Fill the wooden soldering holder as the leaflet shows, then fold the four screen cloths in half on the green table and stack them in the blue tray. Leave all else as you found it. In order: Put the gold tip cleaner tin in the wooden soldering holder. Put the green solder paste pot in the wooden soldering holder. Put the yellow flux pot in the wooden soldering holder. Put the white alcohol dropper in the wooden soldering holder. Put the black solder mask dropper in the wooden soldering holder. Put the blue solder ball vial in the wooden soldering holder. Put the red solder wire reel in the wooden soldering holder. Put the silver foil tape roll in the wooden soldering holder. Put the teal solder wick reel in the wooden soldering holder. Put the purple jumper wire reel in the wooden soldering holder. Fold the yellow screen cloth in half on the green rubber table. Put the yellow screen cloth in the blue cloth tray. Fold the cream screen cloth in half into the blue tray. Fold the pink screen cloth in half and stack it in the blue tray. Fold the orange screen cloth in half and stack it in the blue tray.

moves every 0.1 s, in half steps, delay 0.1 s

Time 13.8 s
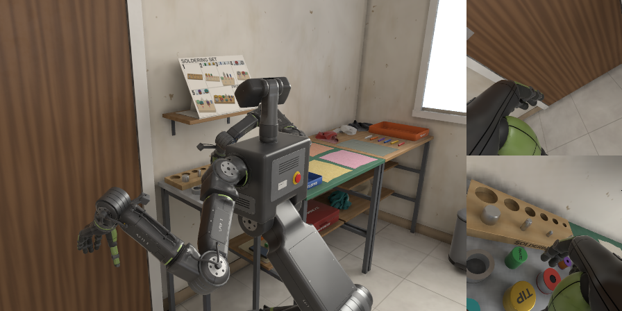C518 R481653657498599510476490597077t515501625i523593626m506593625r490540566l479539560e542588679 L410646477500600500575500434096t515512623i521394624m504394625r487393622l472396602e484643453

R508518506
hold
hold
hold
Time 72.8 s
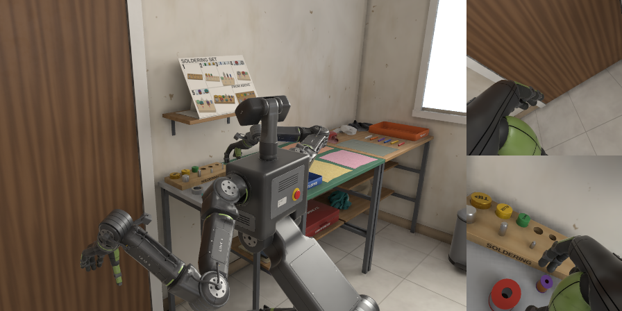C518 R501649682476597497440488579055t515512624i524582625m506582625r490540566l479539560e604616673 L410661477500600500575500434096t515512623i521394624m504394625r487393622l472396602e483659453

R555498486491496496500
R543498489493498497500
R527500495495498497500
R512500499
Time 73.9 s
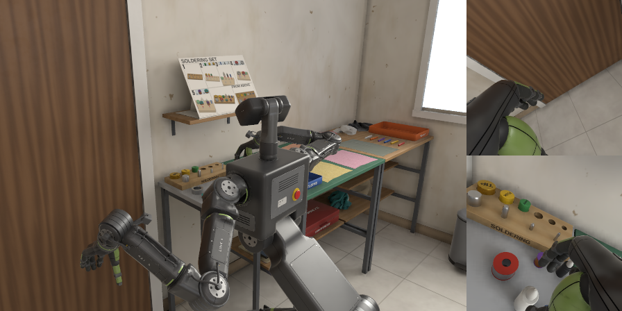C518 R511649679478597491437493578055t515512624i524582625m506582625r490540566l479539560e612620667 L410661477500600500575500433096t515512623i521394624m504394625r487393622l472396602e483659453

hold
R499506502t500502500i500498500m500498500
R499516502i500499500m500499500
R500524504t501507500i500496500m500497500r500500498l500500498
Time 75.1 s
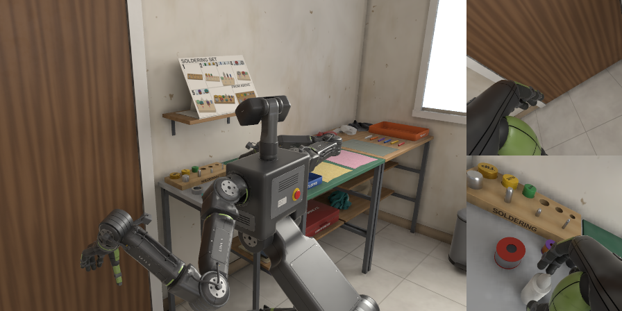C518 R511664680478597491437493578045t515517624i524577625m506577625r490540566l479539560e614622666 L410661477500600500575500434096t515512623i521394624m504394625r487393622l472396602e483659453

R499514502
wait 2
R499500502
hold
Rt500505500i500495500m500495500
hold
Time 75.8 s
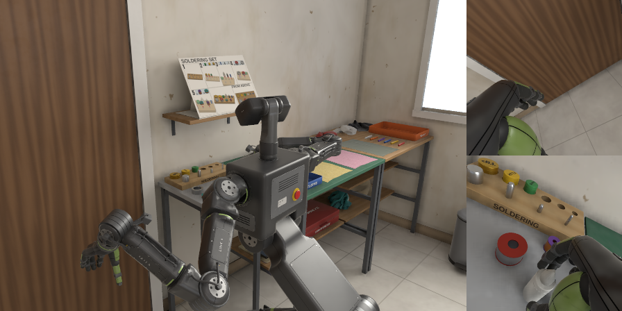C518 R511666680478597491437493578045t515517625i524577625m506577625r490540566l479539560e614622666 L410661477500600500575500434096t515512623i521394624m504394625r487393622l472396602e483659453

Rt500505500i500495500m500495500
Rt500505500i500495500m500496500
Rt500504500i500495500m500496500
Rt500505500i500495500m500496500
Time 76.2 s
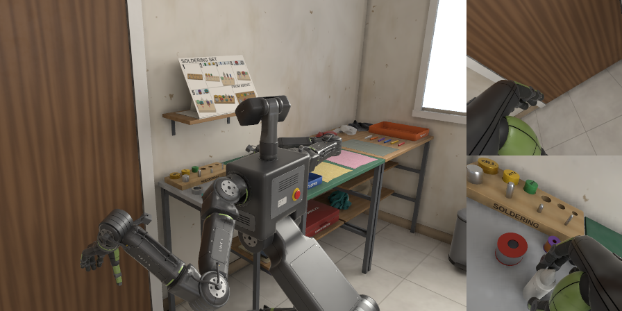C518 R511666680478597491437493578031t515523625i524569625m506570625r490540566l479539560e614622666 L410661477500600500575500434096t515512623i521394624m504394625r487393622l472396602e483659453

Rt500505500i500495500m500496500
Rt500502500i500494500m500496500
Rt500499499i500499499m500496500
Rm500495500
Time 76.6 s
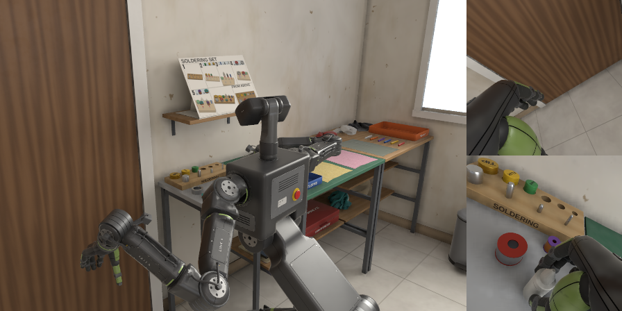C518 R511666680478597491437493578025t515525625i524565626m506566625r490540566l479539560e614622666 L410661477500600500575500434096t515512623i521394624m504394625r487393622l472396602e483659453

Rm500498500
Rt500507499i499496500m500500499r500500499l500500499
Rt500509499i499495500m500500499r500500497l501500497
Rt500507499
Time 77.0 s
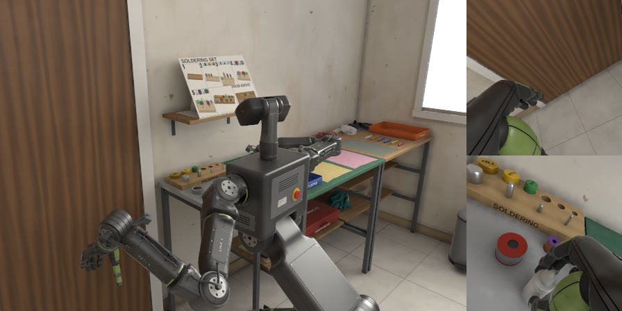C518 R511666680478597491437493578025t515525624i524565626m506565625r490540565l479539559e614622666 L410661477500600500575500434096t515512623i521394624m504394625r487393622l472396602e483659453

Rt501507499m500498499r500500497l501500497
Rr500500497
Rl500501498
Rr500501498l500501498
Rr500501498
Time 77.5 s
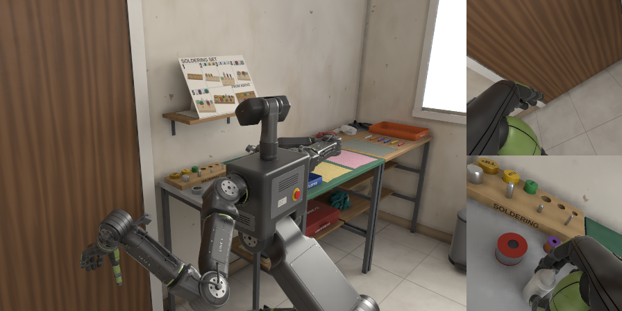C518 R511666680478597491437493578024t515526624i524565626m506565625r490541560l479540554e614622666 L410661477500600500575500434096t515512623i521394624m504394625r487393622l472396602e483659453

Rl500501498
Ri499495499r500501498
hold
Rt501508498m500497499
Rr499501499
hold
Ri500494498l500500499
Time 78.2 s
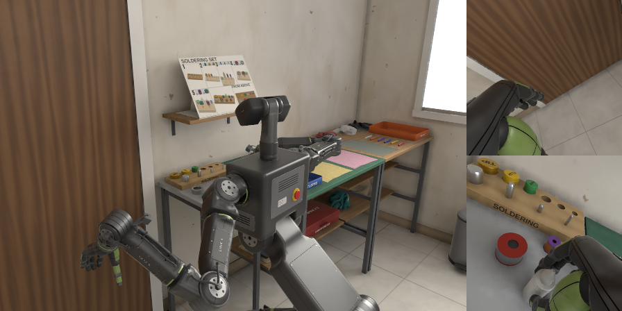C518 R511666680478597491437493578024t515526624i524565626m506564625r490542558l478541553e614622666 L410661477500600500575500434096t515512623i521394624m504394625r487393622l472396602e483659453

hold
Rr500500499
Rt501509499l500501499
R499492502r500501499
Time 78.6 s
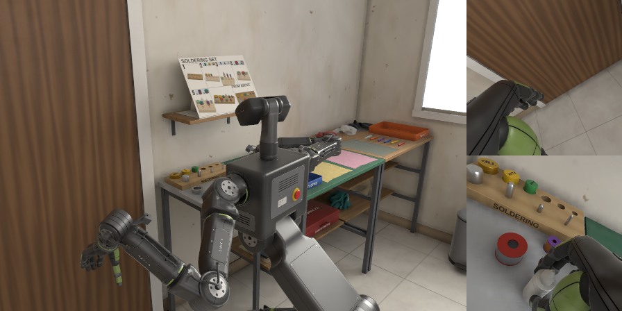C518 R511666680479597491437493578024t515525624i524564625m506564625r490542557l478541552e614622666 L410661477500600500575500434096t515512623i521394624m504394625r487393622l472396602e483659453

R499482502
R497474501
R497468501
R496466505
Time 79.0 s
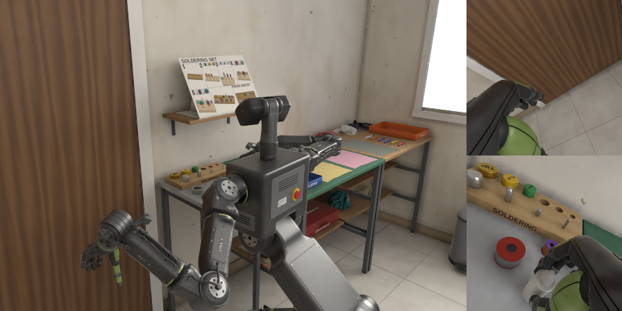C518 R511661680478597491437493578024t515525625i524564625m506564625r490543557l478542551e614622666 L410661477500600500575500434096t515512623i521394624m504394625r487393622l472396602e483659453

R489468510
R474472523504502502500
R460478534506502505500
R453486540508502506500
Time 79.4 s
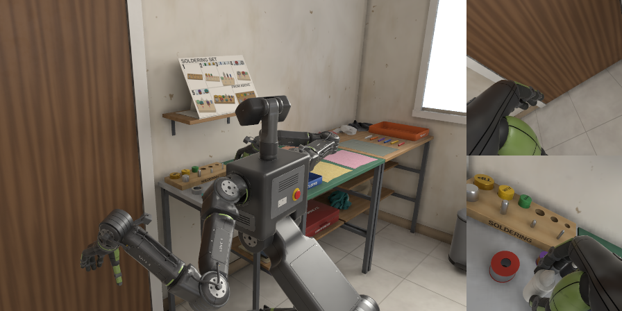C518 R506655684477597494438490578024t515526625i525564625m506564625r490543557l478542551e609619670 L410661477500600500575500434096t515512623i521394624m504394625r487393622l472396602e483659453

R451490539509502504500e460478523
R451492539509502504500t502509498m500498500e459474522
R450490541508500506500
R450494541506500505500
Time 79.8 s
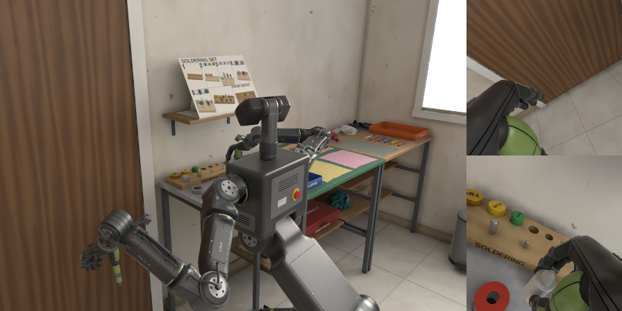C518 R495652692473596500439483578024t515526625i525564625m506564625r490543557l478542551e600615675 L410661477500600500575500434096t515512623i521394624m504394625r487393622l472396602e483659453

R450494541508502506500
R451494539507502503500
R454496538505502503500
R452498537505502504500
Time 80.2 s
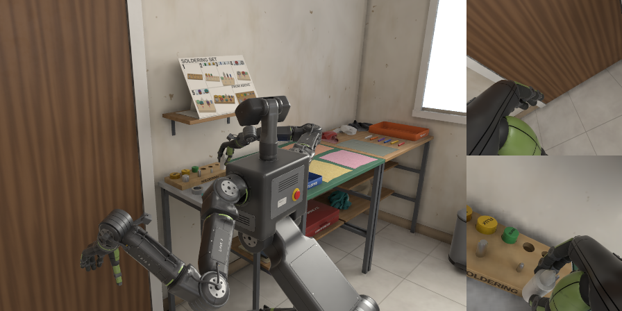C518 R483651702470595505441478578024t515526625i525564625m506564625r490543557l478542551e591612679 L410661477500600500575500434096t515512623i521394624m504394625r487393622l472396602e483659453

R455500534505502504500
R455500534504502502500e457486511
R455502534504504502500e451486510
R453502533
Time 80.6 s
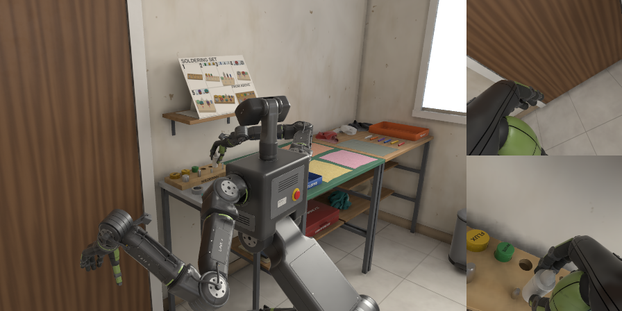C518 R474651708469595508443475578024t515526625i525564625m506564625r490543557l478542551e581610681 L410661477500600500575500434096t515512623i521394624m504394625r487393622l472396602e483659453

R456504532503502504500
R461504530499502502500
R468506527496502498500
R473508525494500495500
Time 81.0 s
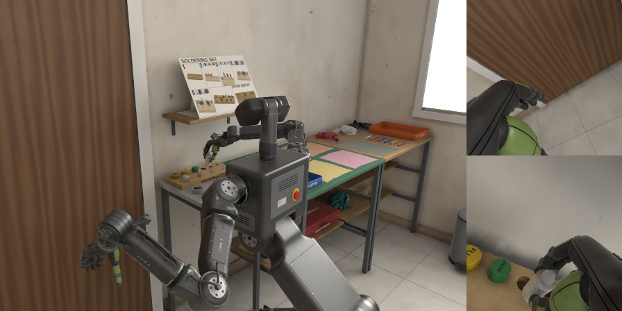C518 R466652714469595507444475579024t515526625i525564625m506564625r490543557l478542551e571609683 L410661477500600500575500434096t515512623i521394624m504394625r487393622l472396602e483659453

R475510521489500495500
R477512520487500494500
R480514519486500491500
R483516517488500492500
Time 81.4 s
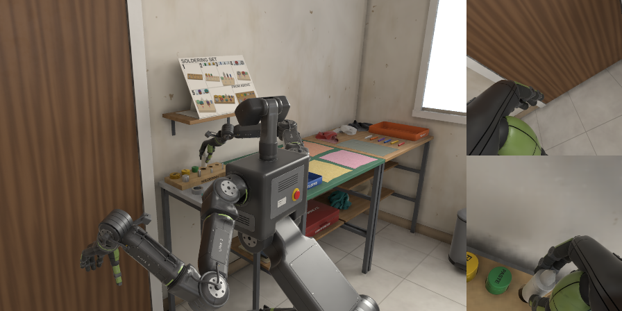C518 R461655718474597498442486580024t515526625i525564625m506564625r490543557l478542551e563609683 L410661477500600500575500434096t515512623i521394624m504394625r487393622l472396602e483659453

R488516512490500493500
R495512506494500495500
R498508504495500497500
R501504503
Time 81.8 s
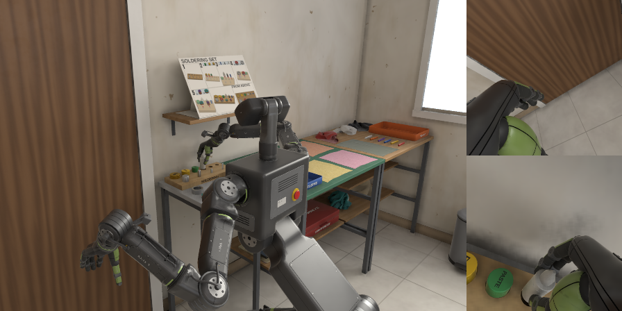C518 R459658719478597492442493581024t515526625i525564625m506564625r490543557l478542551e559610683 L410661477500600500575500434096t515512623i521394624m504394625r487393622l472396602e483659453

hold
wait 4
R504498502
hold
hold
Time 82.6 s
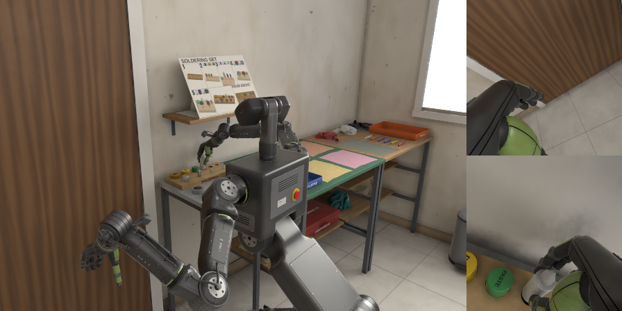C518 R459658719478597492442493581024t515526625i525564625m506564625r490543557l478542551e559610683 L410661477500600500575500434096t515512623i521394624m504394625r487393622l472396602e483659453

R500500500
hold
R500502500
R502504501
R502508501
R501508503
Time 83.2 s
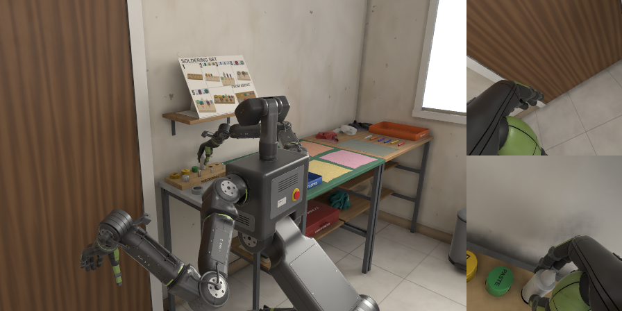C518 R459659719478597492442493581024t515526625i525564625m506564625r490543557l478542551e559610683 L410661477500600500575500434096t515512623i521394624m504394625r487393622l472396602e483659453

R501508503
R500508500
R500508500
R502508501
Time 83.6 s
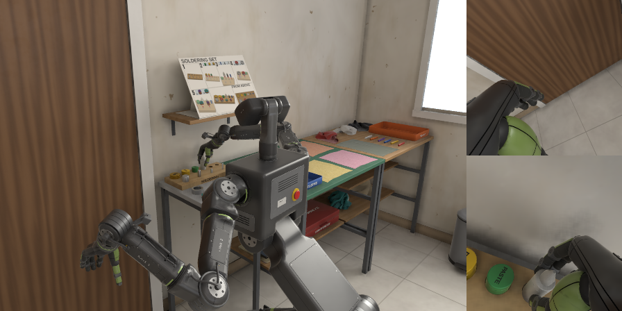C518 R459661719478597492442493581024t515526625i525564625m506564625r490543557l478542551e559611683 L410661477500600500575500434096t515512623i521394624m504394625r487393622l472396602e483659453

R501508503
R501508503
R500508500
R502510501
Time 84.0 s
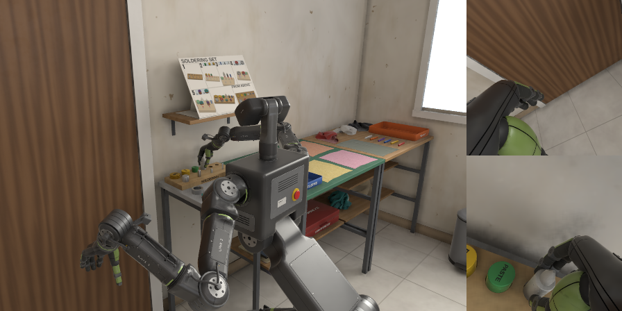C518 R459663719477597492442493581024t515526625i525565625m506564625r490543557l478542551e559612683 L410661477500600500575500434096t515512623i521394624m504394625r487393622l472396602e483659453

R501500503
hold
R499500502
hold
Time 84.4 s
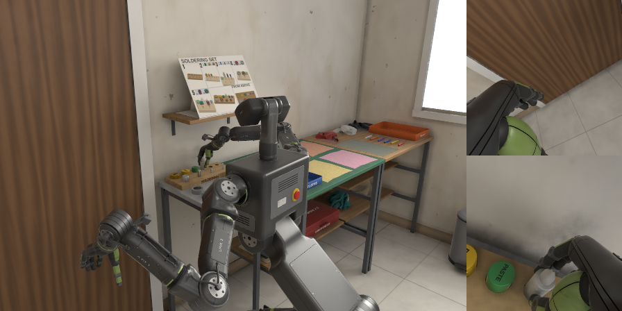C518 R459663719478597492442493581024t516526625i525565625m506564625r490543557l478542551e559612683 L410661477500600500575500434096t515512623i521394624m504394625r487393622l472396602e483659453

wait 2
Rt501506499
R500500500t500502500i499498500m500499500
Rt500499500i500501500m500501500
Rt500497500i500503500m500503500
Rt500495500i500505500m500505500
Rt500488500i500514500m500514500r500498503l500500502
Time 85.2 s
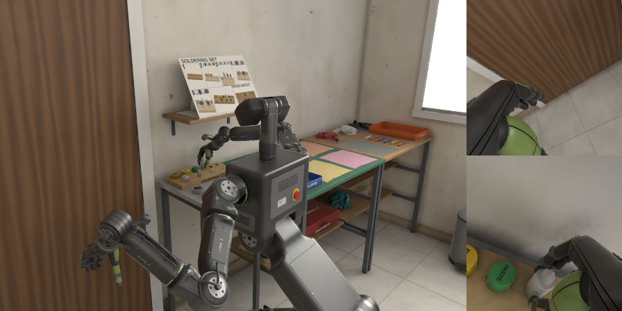C518 R459663719478597492442493581033t515521625i525570626m506569626r490543557l478542551e559612683 L410661477500600500575500434096t515512623i521394624m504394625r487393622l472396602e483659453

Rt500491500i500512500r500499503l501498505
Ri499507500r500497504l500499503
Rr500499506l501497504
Rl501498503
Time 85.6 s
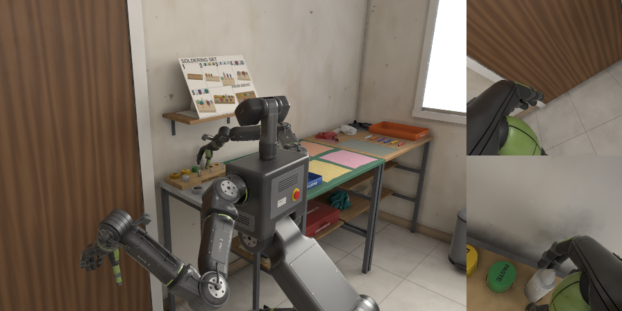C518 R459663719478597492442493581051t515514625i524579626m506579626r490540562l478540556e559612683 L410661477500600500575500434096t515512623i521394624m504394625r487393622l472396602e483659453

Rl501499503
Rt500501500r500500502
hold
Rl500500501
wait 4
R502498501
R506498505
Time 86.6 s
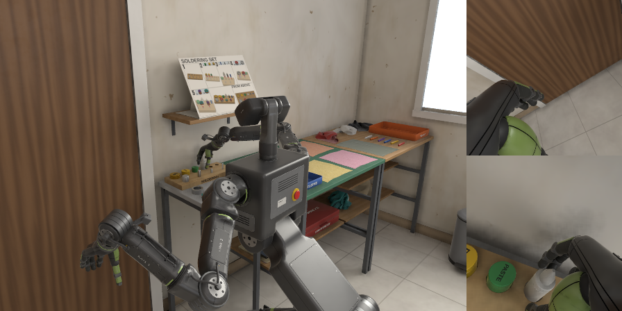C518 R459663719478597492442493581050t515514625i524579626m506580626r490540566l478539559e559612683 L410661477500600500575500434096t515512623i521394624m504394625r487393622l472396602e483659453

R513496510
R520494514502500501500
R526490519504500502500
R528490520
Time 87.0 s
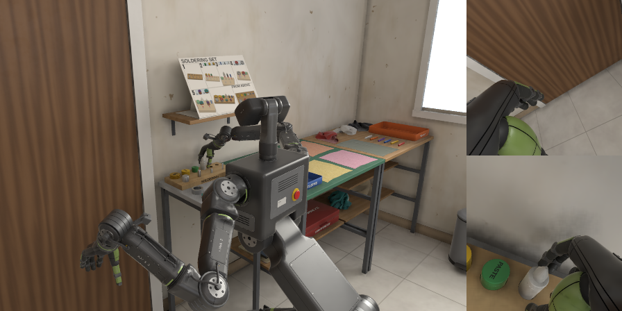C518 R463661722477597494442492581050t515514625i524579626m506580626r490540566l478539559e562612683 L410661477500600500575500434096t515512623i521394624m504394625r487393622l472396602e483659453

R528490520504500502500
R530488512505500504500
R533484505508500506500
R536480495514500509500
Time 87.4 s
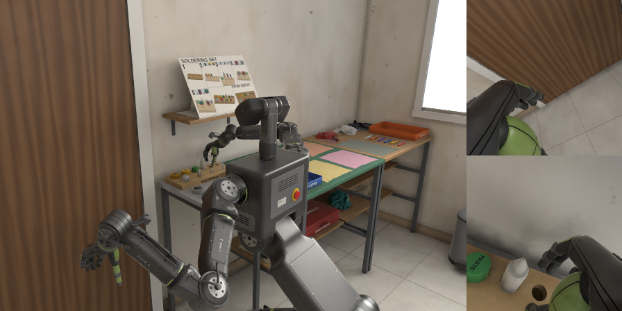C518 R469659725475597496442488581050t515514625i524579626m506580626r490540566l478539559e570612683 L410661477500600500575500434096t515512623i521394624m504394625r487393622l472396602e483659453

R537478482515500511500
R544478477511500510500
R549482476506500505500
R557486478500500500500
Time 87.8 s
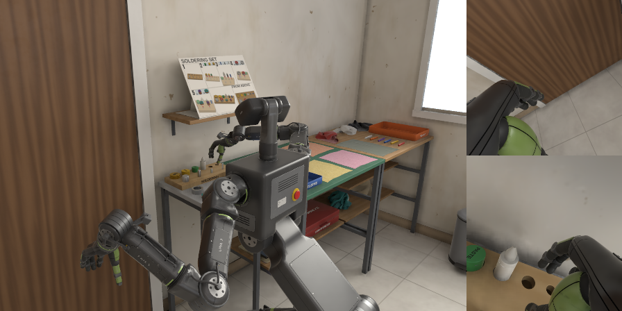C518 R478655722468595506444476579050t515514625i524579626m506580626r490540566l478539559e584613681 L410661477500600500575500434096t515512623i521394624m504394625r487393622l472396602e483659453

R561490478495500496500
R563494479494500495500
R559494479493500497500
R554496479492500494500
